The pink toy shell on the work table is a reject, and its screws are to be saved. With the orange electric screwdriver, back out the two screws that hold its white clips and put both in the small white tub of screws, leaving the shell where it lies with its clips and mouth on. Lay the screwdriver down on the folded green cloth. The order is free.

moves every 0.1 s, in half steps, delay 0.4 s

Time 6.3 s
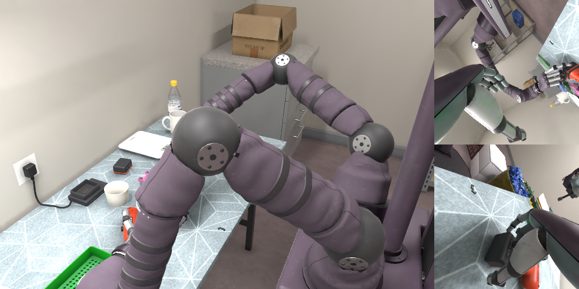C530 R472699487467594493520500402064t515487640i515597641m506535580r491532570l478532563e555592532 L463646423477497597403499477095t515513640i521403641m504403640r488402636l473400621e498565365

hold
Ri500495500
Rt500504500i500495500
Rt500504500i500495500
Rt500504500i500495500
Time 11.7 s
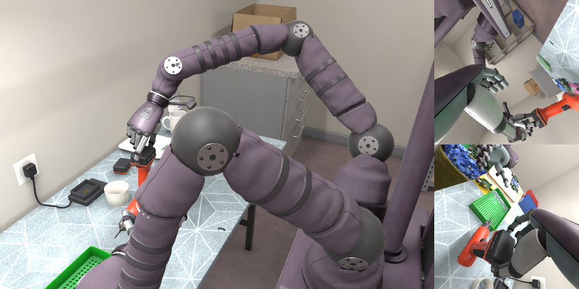C530 R450641481475596509461499408039t516505640i517581640m507537566r491537558l477536552e558563512 L463646423477497597403500477095t515513640i521403641m504403640r488402636l473400621e498565365

R512472498492596497500e517448367
R512476498492598499500e513460367 L503498508
R512480500490598503500t503539492i501460487 L504502518
R512484502491600505500 L507508539
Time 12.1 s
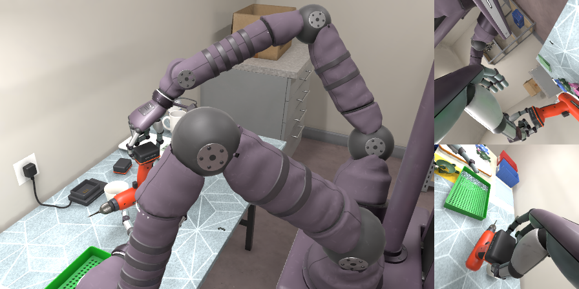C530 R452638481488598516419499441039t516505640i517581640m507537566r491537558l477536552e564550497 L463646423477497597403500477095t515513640i521403641m504403640r488402636l473400621e498565365

R512486502491602507500 L510516563
R512486502491604509500 L512524591
R515488504493606509500 L515530615
R515488504493606509500 L515534631
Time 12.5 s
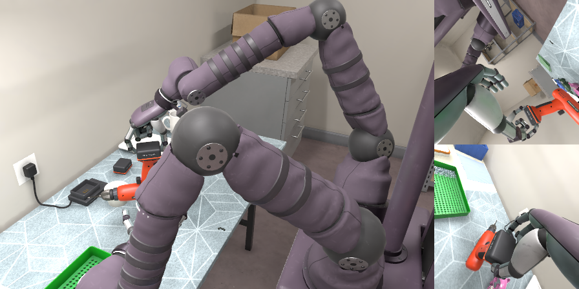C530 R454636480498599514401500487039t516505640i515581640m507537566r491537558l477536552e566544477 L463646424477497597403499477095t515513640i521403641m504403640r488402636l473400621e498565365

R515490506493608507500 L516536639e477528574
R515490504493602507500t500538493 L518536635e478530576
R514492502495594505500 L518534625
R514494500495578505500 L513528603
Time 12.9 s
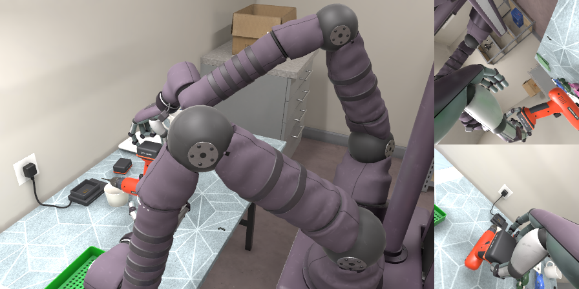C530 R456636480502600507408498540039t517505640i514581640m507537566r491537558l477536552e565544455 L464650437477497597403500477095t515513640i521403641m504403640r488402636l473400621e496567370

R512494500496560503500 L512520579
R510496503498540502500 L509514553
R506494503
R504494503502510500500 L504502514
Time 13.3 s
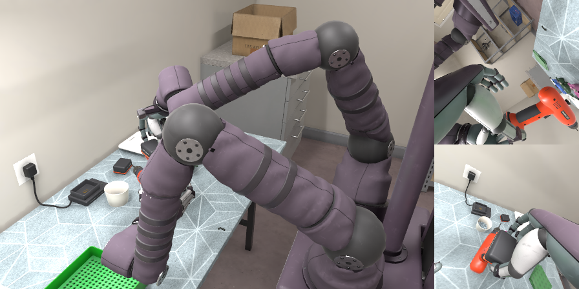C530 R458635480501600501441499581039t517505640i514581640m507537566r491537558l477536552e562549439 L466655457477497597403500477095t515513640i521403641m504403640r488402636l473400621e493571381

hold
hold
Rt500538493
R504494501504500501500
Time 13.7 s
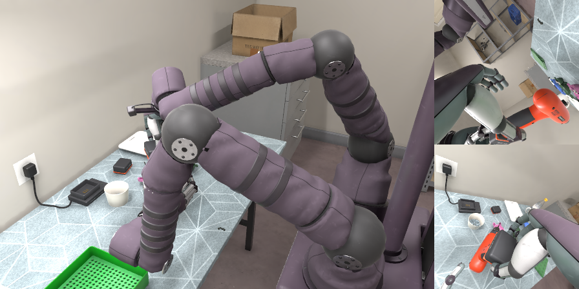C530 R459635480500600499460501592039t516505640i514581640m507537566r491537558l477536552e559553435 L467658465477497597403500477095t515513640i521403641m504403640r488402636l473400621e491573386

hold
hold
R502492500
hold
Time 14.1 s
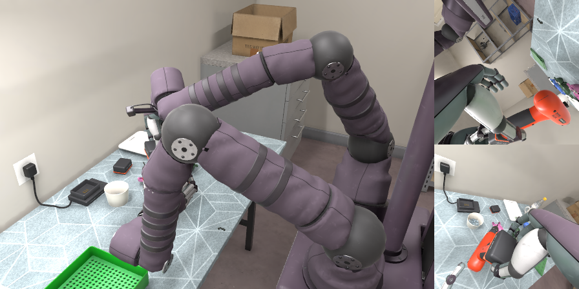C530 R459636480500600499461501592039t516505640i514581640m507537566r491537558l477536552e558553435 L467658466477497597403500477095t515513640i521403641m504403640r488402636l473400621e491573386

hold
hold
hold
hold
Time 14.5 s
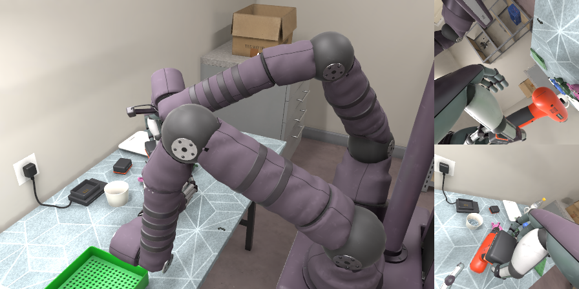C530 R459636480500600500461500592039t515505640i514581640m507537566r491537558l477536552e558554434 L467658466477497597403500477095t515513640i521403641m504403640r488402636l473400621e491573386

Rt500538493
hold
L503498504
L499498510
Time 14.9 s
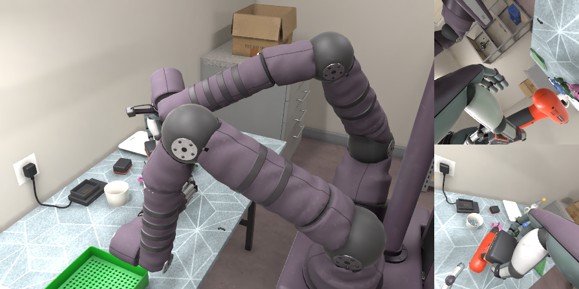C530 R459635480500600500461500592039t515505640i514581640m507537566r491537558l477536552e558554434 L467658466477497597403500477095t515513640i521403641m504403640r488402636l473400621e491573386

L493498523
L487500538
L479502553
L473502568
